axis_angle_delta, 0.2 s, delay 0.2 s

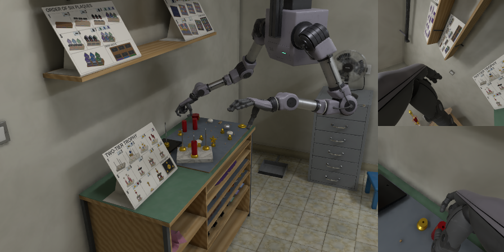R 430 -579 125, 12 22 -97, 83 -56 -2, 24, tips 15 19 108, 23 73 110, 5 43 74, -11 40 66, -27 38 59. L 420 286 427, 76 4 -65, -65 20 -73, 96, tips 15 12 123, 26 -105 124, 5 -106 125, -16 -106 122, -40 -102 103. Base. Camera 1013 1563 975, -25 -89 -38, -96 29 -4

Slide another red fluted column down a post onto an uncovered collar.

right position: -0.2 -2.5 -1.7; rotation: -0.45 0.10 -0.89 0.9; thumb: 0.0 0.0 0.0; index: 0.0 0.0 -0.1; middle: 0.0 0.0 0.0; ring: 0.0 0.0 -0.1; little: 0.0 0.0 0.0
left position: 0.0 0.0 0.0
